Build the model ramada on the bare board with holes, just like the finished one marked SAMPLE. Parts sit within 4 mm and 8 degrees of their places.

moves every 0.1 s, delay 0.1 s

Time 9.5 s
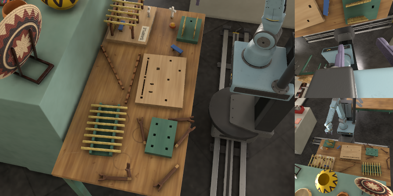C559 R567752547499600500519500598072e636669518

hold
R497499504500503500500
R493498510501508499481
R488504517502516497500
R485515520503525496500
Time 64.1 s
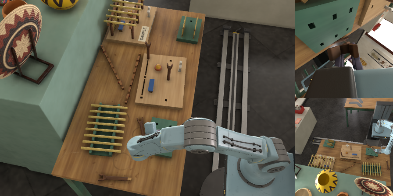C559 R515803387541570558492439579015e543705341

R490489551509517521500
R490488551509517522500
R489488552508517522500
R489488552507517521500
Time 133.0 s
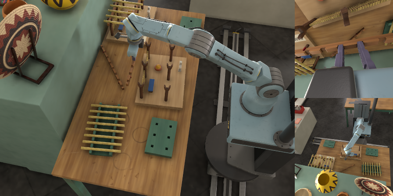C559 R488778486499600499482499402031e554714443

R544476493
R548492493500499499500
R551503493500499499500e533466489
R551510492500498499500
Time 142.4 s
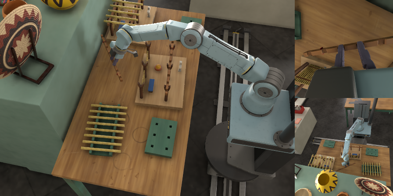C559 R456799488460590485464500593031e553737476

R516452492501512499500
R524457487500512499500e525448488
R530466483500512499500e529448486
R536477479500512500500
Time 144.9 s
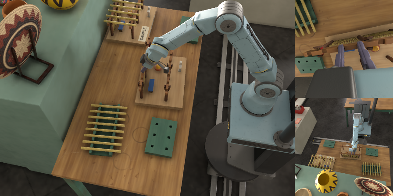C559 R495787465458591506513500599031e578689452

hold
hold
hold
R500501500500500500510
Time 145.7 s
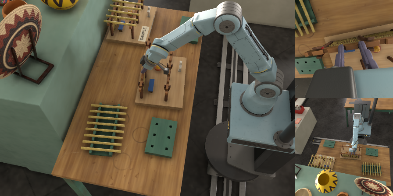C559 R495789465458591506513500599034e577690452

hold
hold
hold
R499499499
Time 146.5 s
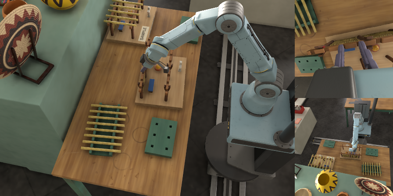C559 R495785465458591506513500599034e579689452

R500489500
hold
hold
hold
hold
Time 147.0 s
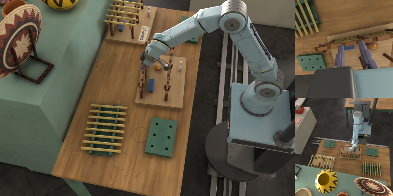C559 R495781465458591506513500599034e581687451

hold
B500506500
B500518500
B500531500
R499500498 B500542500
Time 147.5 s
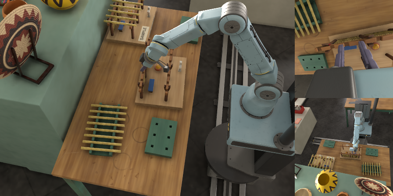C559 R494781460458591506513500599034e581687448

B501551499
B501557499
B500560499
B501560500
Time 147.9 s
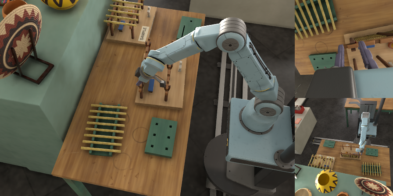C559 R490781438458591506513500599034e576687428

B501558500
B500552500
B500544499
B501534499
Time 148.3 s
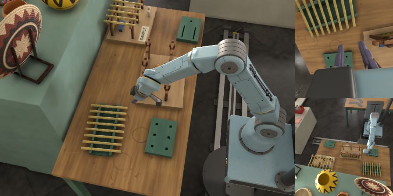C559 R485781414458591506514500599034e571687403

B501523500
B500510500
hold
hold
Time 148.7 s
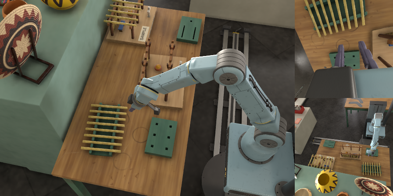C559 R483781406458591506514500599034e569687392

hold
hold
hold
R494497506500500499500
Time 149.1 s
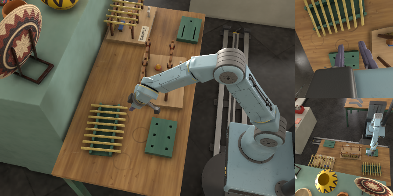C559 R483781407458591506514500599034e569687393

R486497513500500498487
R478510520499499496500
R472523525499498494500
R470531528499498493500
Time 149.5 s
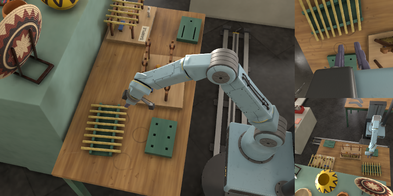C559 R476783413462592505513500599021e565691396

R471533527500499494500
R473536525500499494500
R475539523499499494500
R480538519499499494500
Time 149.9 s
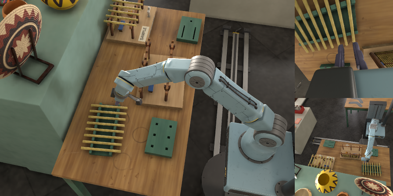C559 R463799424472596503510500599021e550710404

R486536514499499495500
R491530507500499497500
R496523504
R499511501500500500500
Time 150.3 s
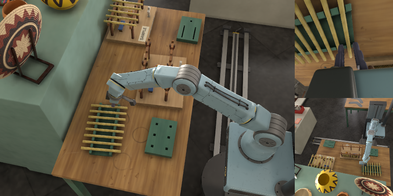C559 R458813430478598502509500600021e541728408

hold
hold
hold
R500510500
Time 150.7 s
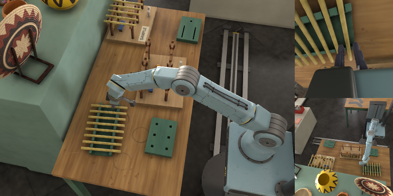C559 R458815430478598501509501600021e540731409

R500519500
R500520501
R500514501
R500507501
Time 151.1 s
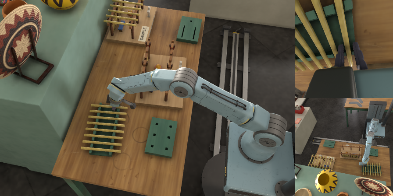C559 R458821430478598501509501600021e539734409

hold
hold
R500500500500500500479
hold
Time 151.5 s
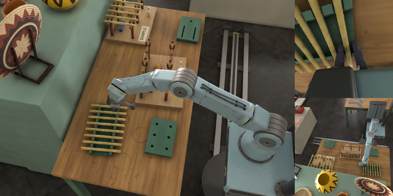C559 R458823430478598502509500600021e538735410

hold
hold
hold
hold
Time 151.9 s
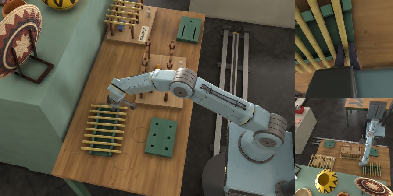C559 R458823430478598502509500600011e538735410

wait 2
R500487500
R500473500
R501459501
R501454501
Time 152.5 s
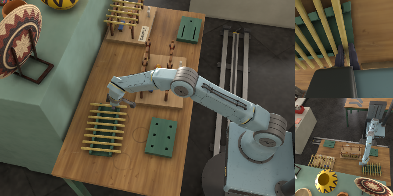C559 R458817430478598502509500600011e539732409

R503448504
R506449508
R511452516500501500500
R517458522
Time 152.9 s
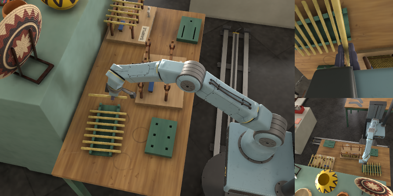C559 R459795432478598502509500600011e544721408

R523465529
R527472534
R530480537500501499500
R531486538
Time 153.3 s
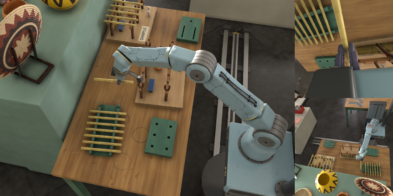C559 R469780444478598502510500600011e553711413

R532490540
R532494541
R533498541
R532500540500501500500
